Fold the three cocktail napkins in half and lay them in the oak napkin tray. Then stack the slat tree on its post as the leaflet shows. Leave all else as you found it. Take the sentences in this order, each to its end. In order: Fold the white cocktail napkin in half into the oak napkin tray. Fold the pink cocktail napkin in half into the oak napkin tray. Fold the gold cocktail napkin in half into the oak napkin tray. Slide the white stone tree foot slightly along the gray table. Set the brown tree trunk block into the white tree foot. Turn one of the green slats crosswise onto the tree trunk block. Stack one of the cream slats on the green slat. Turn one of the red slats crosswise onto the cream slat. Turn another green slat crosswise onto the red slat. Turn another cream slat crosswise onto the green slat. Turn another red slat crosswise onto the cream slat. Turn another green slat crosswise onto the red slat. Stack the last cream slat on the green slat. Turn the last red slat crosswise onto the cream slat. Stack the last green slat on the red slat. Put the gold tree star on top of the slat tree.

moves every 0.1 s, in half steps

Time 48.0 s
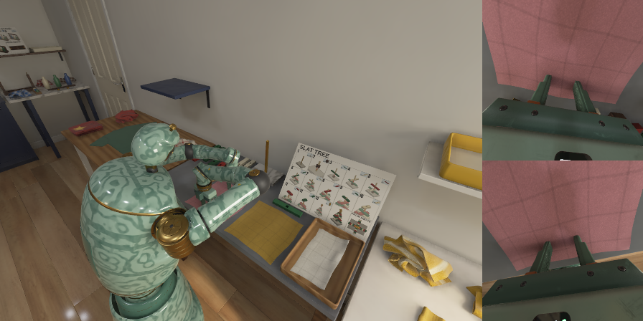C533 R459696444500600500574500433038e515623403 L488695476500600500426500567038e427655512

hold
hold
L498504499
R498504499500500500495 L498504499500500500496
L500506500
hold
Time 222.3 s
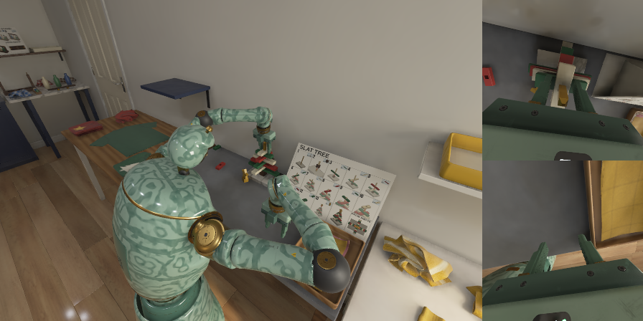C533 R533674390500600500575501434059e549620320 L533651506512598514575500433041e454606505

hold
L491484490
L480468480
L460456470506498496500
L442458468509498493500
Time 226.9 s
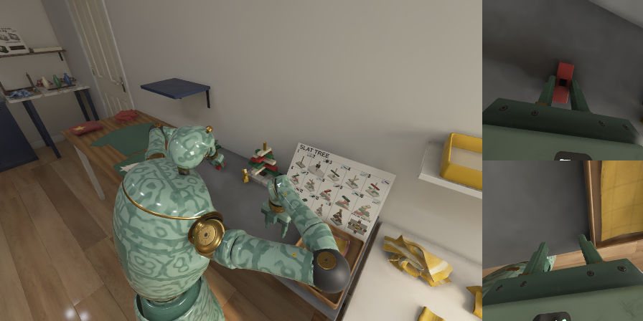C533 R533674390500600500575501434059e549620320 L468694533525587543586500449028e385631524

L498498499500500500495
hold
L500498500500500500495
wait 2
L500480500
L500458500
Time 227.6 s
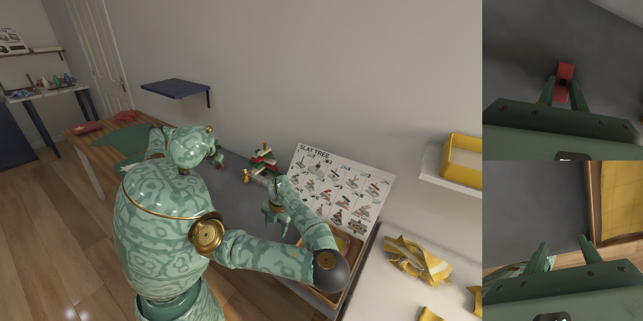C533 R533674390500600500575501434059e549620320 L468692533525587543586500449028e384631524

L501432498500502500500
L505416498500506500500
L514414497500516500500
L523422496500528500500
L529438496500534500500
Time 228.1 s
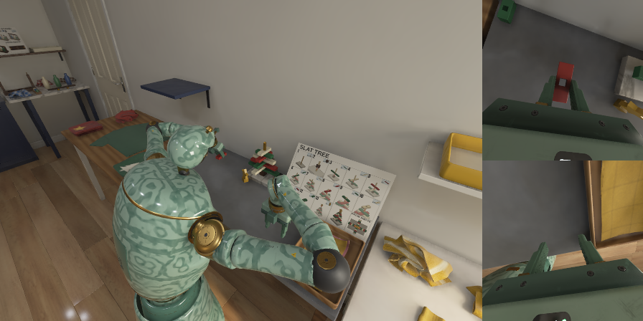C533 R533674390500600500575501434059e549620320 L470673532530587540580500440028e382627523

L531450497501534498500
L532460495501534498500
L531464492500534500500
L529466491500534500500
L529468491501534498500
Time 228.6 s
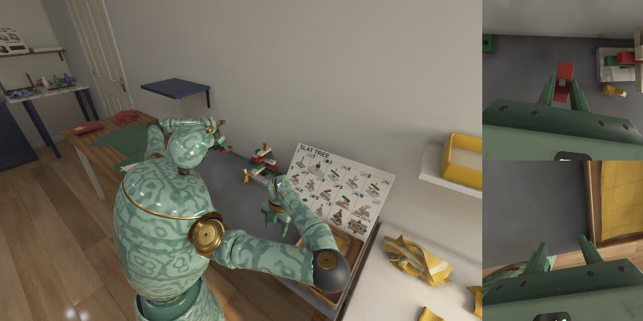C533 R533674390500600500575500434059e549620320 L478662531541587529557500418028e385624523

L531470492501536498500e511484500
L531470492498536499500
L531468490500534500500
L532468488500534500500
L532464488501534498500
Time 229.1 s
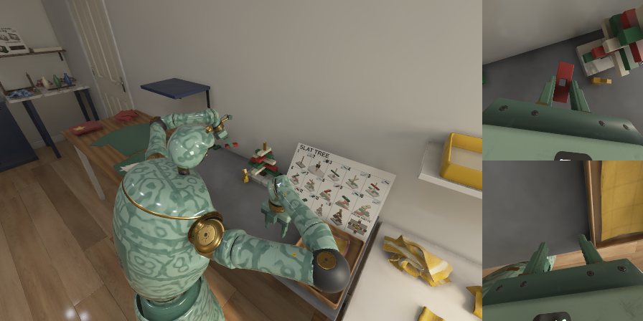C533 R533674390500600500575500434059e549620320 L487654528548587514528500404028e389620524

L532462488501534498500
L533460487500534500500
L535460485500534500500
L535460485500534500500
L536458484501534498500
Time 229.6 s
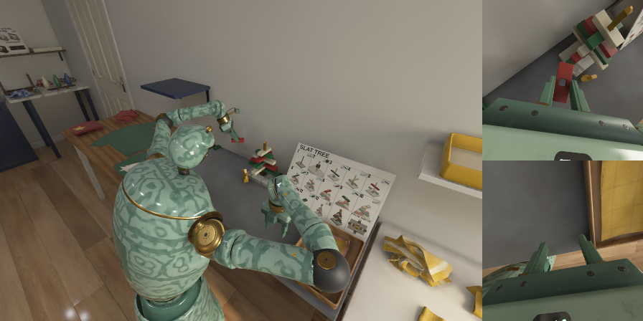C533 R533674390500600500575500434059e549620320 L496644525550587499497500400028e399616524

L536460484499534497500
L539462482500534500500
L542464479500534500500
L543466476500534500500
L547472472501534498500
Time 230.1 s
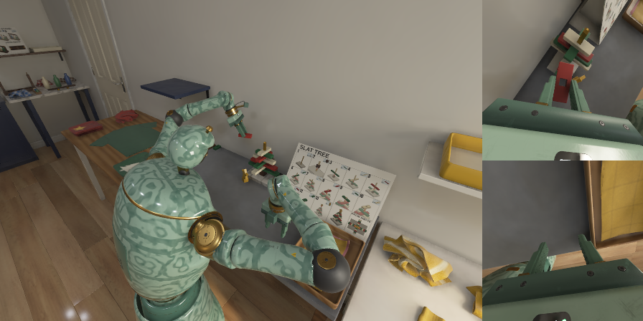C533 R533674390500600500575500434059e549620320 L507634520547587483465500406028e413611523

L552476470501532498500
L561486463500532500500e578484480
L567492457500532500500e582488475
L569498453501526498500e582498475
L564502453501518498500e574510479
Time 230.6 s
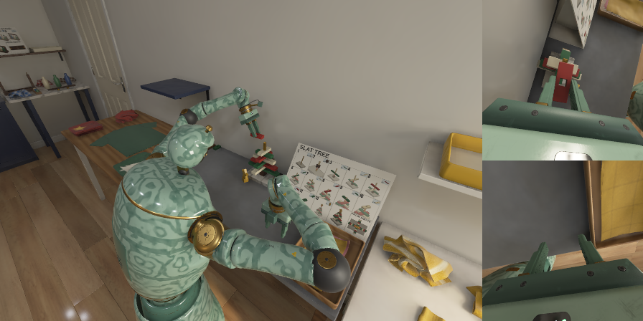C533 R533674390500600500575500434059e549619320 L523631510540587470440500420028e434608518

L550504463501512498500e563518481
L535504475501508498500e543522488
L516500487
L504500495500500500500
hold
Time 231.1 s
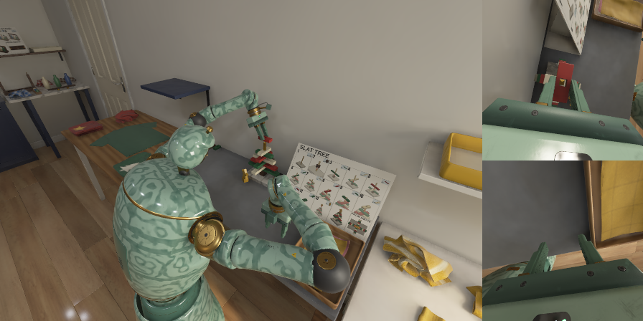C533 R533674390500600500575500434059e549620320 L531632504538587468435500424028e444612515

L498498499
hold
L497502501
L497506501
L498508499
